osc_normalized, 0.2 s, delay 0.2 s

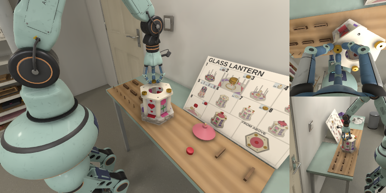R 404 -43 175, 0 0 -100, -60 -80 0, 27, tips 0 -21 146, 20 9 146, -18 13 146. Base. Camera 28 -536 513, 44 69 -58, 81 -58 -7

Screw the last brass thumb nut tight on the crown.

[0.000, 0.000, 0.000, -0.001, -0.001, 0.712, 0.57, 0.000, 0.000, 0.000, 0.001, 0.007, 0.001, 0.000, 0.000, 0.000, 0.000, 0.000, 0.000]
